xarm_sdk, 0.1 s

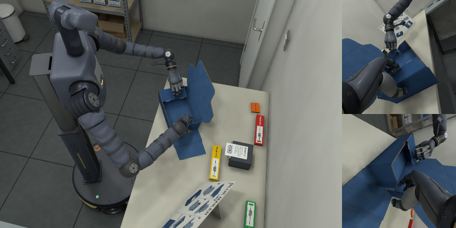R 546 -116 57, 55 7 -83, -13 99 -1, 26, tips 15 18 124, 15 75 125, 6 44 74, -10 40 66, -21 39 59. L 498 133 75, 5 -30 -95, -11 95 -30, 55, tips 15 -10 124, 21 -79 125, 4 -81 124, -12 -77 121, -28 -76 109. Base. Camera 303 -999 1437, 9 58 -81, 99 -15 1
right.set_servo_cartesian([546.0, -115.8, 56.8, -179.6, 33.8, -172.5])
right.set_gripper_position(233)
right.move_thumb(14.6, 18.3, 124.3)
right.move_index(14.7, 75.4, 125.4)
right.move_middle(5.9, 43.8, 74.3)
right.move_ring(-10.2, 40.2, 65.8)
right.move_little(-21.4, 39.4, 59.2)
left.set_servo_cartesian([497.8, 132.7, 74.9, -162.4, 0.5, -173.0])
left.set_gripper_position(486)
left.move_thumb(14.9, -10.0, 124.1)
left.move_index(21.0, -79.1, 125.3)
left.move_middle(3.8, -80.7, 124.4)
left.move_ring(-12.2, -77.2, 121.0)
left.move_little(-27.6, -75.9, 109.4)
base.move(0.0, 0.0, 0.0)

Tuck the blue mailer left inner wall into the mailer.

right.set_servo_cartesian([581.7, -113.5, 61.5, -179.7, 37.0, -172.6])
right.move_thumb(14.4, 18.1, 124.8)
right.move_index(14.5, 75.3, 125.4)
right.move_middle(5.7, 44.0, 73.8)
right.move_ring(-10.3, 40.6, 65.7)
right.move_little(-21.1, 39.5, 59.3)
left.set_servo_cartesian([497.3, 130.9, 66.7, -163.1, 0.1, -173.0])
left.set_gripper_position(352)
left.move_thumb(15.2, -14.6, 123.9)
left.move_index(21.0, -78.3, 125.5)
left.move_middle(3.7, -80.0, 125.1)
left.move_little(-27.6, -75.8, 109.4)
